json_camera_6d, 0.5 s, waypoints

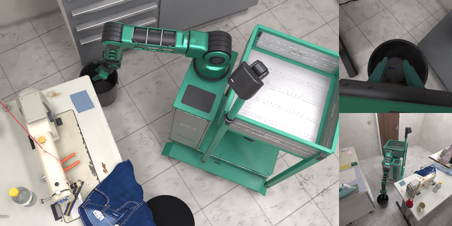R -449 -233 2238, -54 17 82, 25 -90 36, 50. Camera 2373, 7 -35 -93
{"arm": {"position": [-0.449, -0.233, 2.238], "rotation": [-0.801, -0.403, -0.444, 0.253, -0.899, 0.359], "gripper": 0.050}}

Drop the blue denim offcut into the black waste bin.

{"arm": {"position": [-0.403, -0.250, 2.162], "rotation": [-0.800, -0.397, -0.449, 0.246, -0.901, 0.358], "gripper": 0.050}}
